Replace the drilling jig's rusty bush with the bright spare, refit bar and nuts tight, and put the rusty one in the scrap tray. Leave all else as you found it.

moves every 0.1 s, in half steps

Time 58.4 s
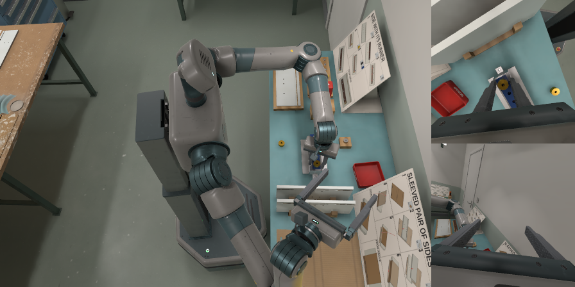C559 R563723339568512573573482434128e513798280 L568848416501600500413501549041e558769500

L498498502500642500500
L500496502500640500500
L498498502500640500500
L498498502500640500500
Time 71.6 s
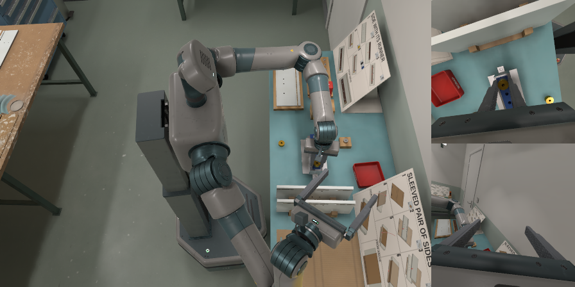C559 R563723339568512573573483434128e513798280 L568847416501600500402501521029e558768500

L498496502498358500500
L498496502498360500500
L496496501498360500500
L496496501498358500500
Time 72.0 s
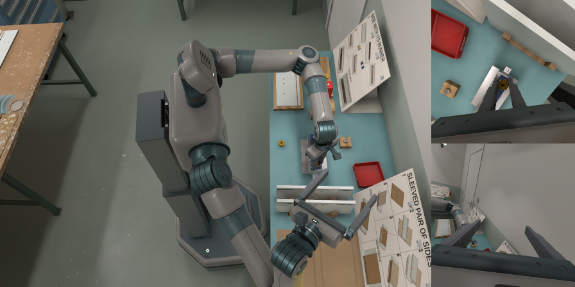C559 R563723339568512573573482434128e513798280 L568847416501600500426500433029e557774501

L496496501498358500500
L496496501498358500500
L496496501498360500500
L496496501498360502500
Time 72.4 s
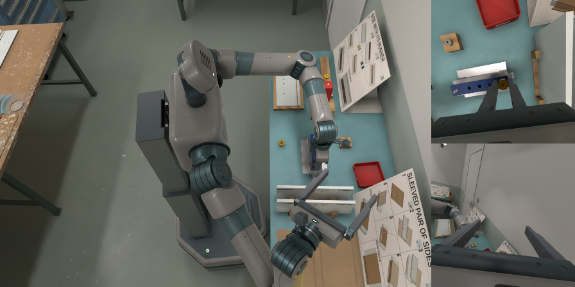C559 R563723339568512573573482434128e513798280 L568847416501600500500500400029e555780501

L496494501498360502500e489532494
L496494501500358500500
L496494499500358500500
L496496501500358500500
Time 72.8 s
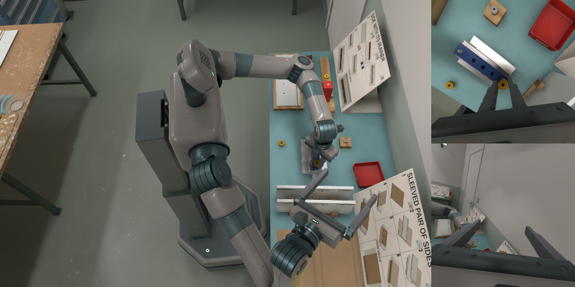C559 R563723339568512573573482434128e513798280 L568846416501600500575499433029e552786500

L496494501500366500500
L496490501500406502500
L496482499500450502500
L498470500
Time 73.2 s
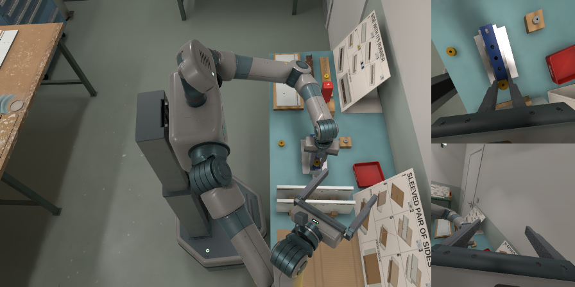C559 R563723339568512573573482434128e513798280 L568845416500600500598500479029e550791498

L498464502
L497470504
hold
L498494502
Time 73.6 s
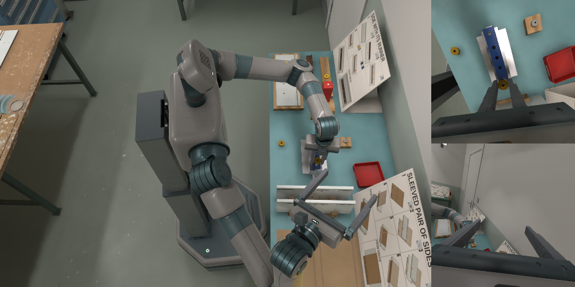C559 R563723339568512573573482434128e513798280 L568840416500600500598500480029e551789498

hold
hold
L481498503500542498500
L463498505500584498500
L438498508500616498500e515452522
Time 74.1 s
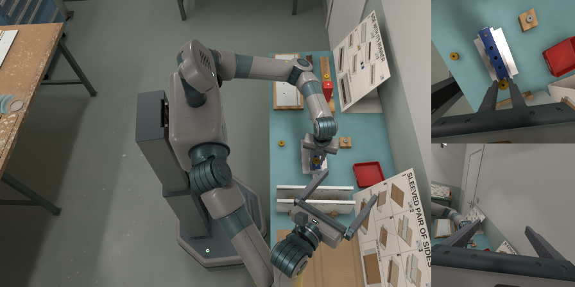C559 R563723339568512573573483434128e513798280 L565841416501600500592499461029e552788499

L422498511500622500500e517444525
L410498512500624502500e514452518
L403500513499624504500e508468513
L403504513500624502500e505480507
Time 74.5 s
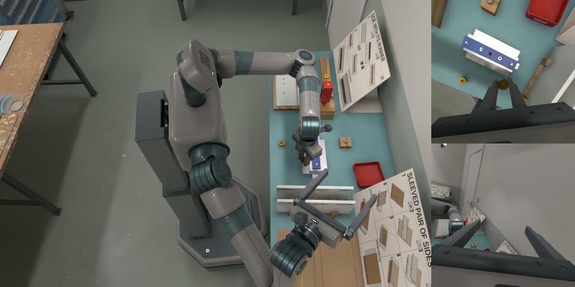C559 R563723339568512573573482434128e513798280 L552841418501600500542499409029e554780503

L405514513500624502500
L414530510500626502500
L424548510502626502500
L443566506502624500500
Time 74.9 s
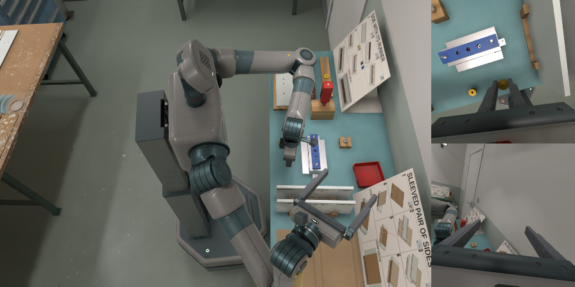C559 R563723339568512573573482434128e513798280 L537845419500600500469500405029e555779503

L459576506500624500500
L477576505500624500500e501500492
L489568505500618500500e505490493
L496550501500584500500
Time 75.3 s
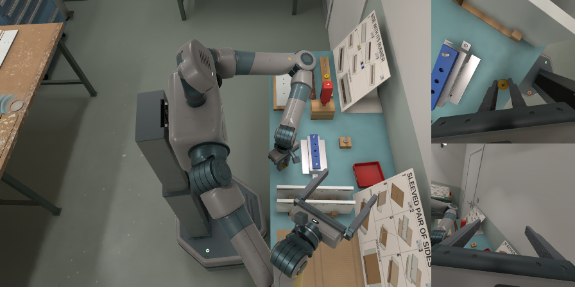C559 R563723339568512573573482434128e513798280 L532858420501600500414501450029e555780501

L496534501
L498518500498514500500
L498510502498504500512
hold
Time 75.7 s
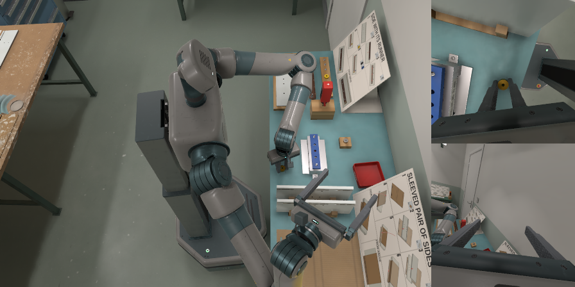C559 R563723339568512573573482434128e513798280 L532863420501600500405500467034e554781500

hold
hold
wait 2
L498472502498502500500
L500442502496504499500
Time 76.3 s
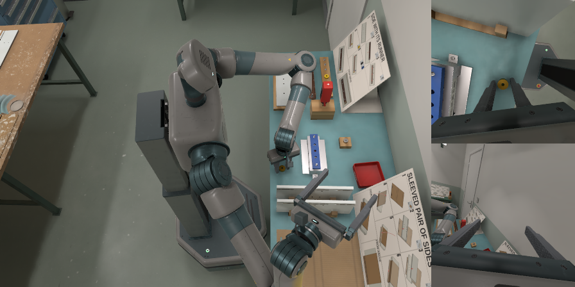C559 R563723339568512573573482434128e513798280 L532862420500600499405500468041e554781501

L512402504490512501500
L527382508486520500506
L560386520482526500500e501408581
L588406532480528499500e487418597
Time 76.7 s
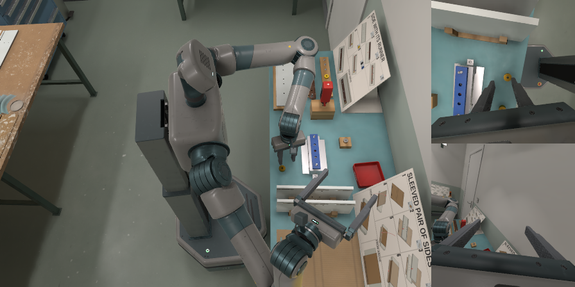C559 R563723338568512573573482434128e513798280 L538843422500600491402498480047e556768508

L617442544480528499500e473442609
L628470550478528499500e464468602
L629496548478528497500
L619508543478526495500
